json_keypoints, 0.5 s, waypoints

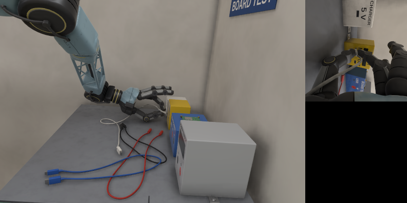R 977 8 56, 84 -46 -28, 23 -15 96, 0, tips 0 -12 175, 30 95 176, 0 11 178, -30 95 176. Camera 413 -744 378, 55 79 -29, 83 -55 7
{"arm": {"points": [875.6, 63.8, 89.4, 974.3, 9.7, 46.5, 979.0, 6.7, 66.0], "thumb": [0.0, -12.4, 175.4], "index": [30.3, 95.5, 175.9], "middle": [0.0, 11.1, 178.0], "ring": [-30.3, 95.3, 175.8]}}

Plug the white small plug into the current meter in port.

{"arm": {"points": [878.6, 64.6, 89.6, 977.1, 10.3, 46.6, 981.8, 7.3, 65.8], "thumb": [0.0, 4.9, 166.8], "index": [30.3, 93.6, 176.7], "middle": [0.0, -17.1, 163.2], "ring": [-30.3, 95.3, 175.5]}}
